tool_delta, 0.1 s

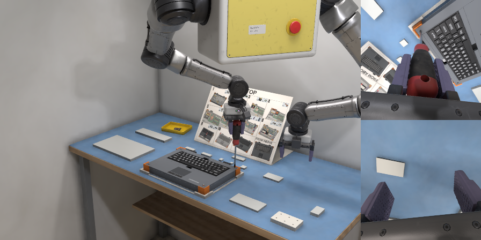R 429 710 1544, 6 98 17, 94 0 -34, 94. L 207 632 1608, 0 100 0, -100 0 -4, 31. Base. Camera 829, 0 34 94, 100 1 0

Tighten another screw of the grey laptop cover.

R500501500500500500500 L500500502500500561491 B500500500
